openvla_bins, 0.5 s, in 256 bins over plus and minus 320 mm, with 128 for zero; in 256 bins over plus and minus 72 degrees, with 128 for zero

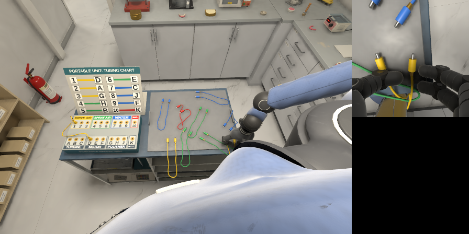R 330 157 943, 0 53 85, 99 14 -8, 24, tips 0 -24 158, 15 23 160, -15 23 160. Base. Head -25 58. Camera 900, 0 -52 -85

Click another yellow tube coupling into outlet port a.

128 128 127 128 128 128 25 128 130 128 128 126 128 128 126 128 128 128 128 128 128
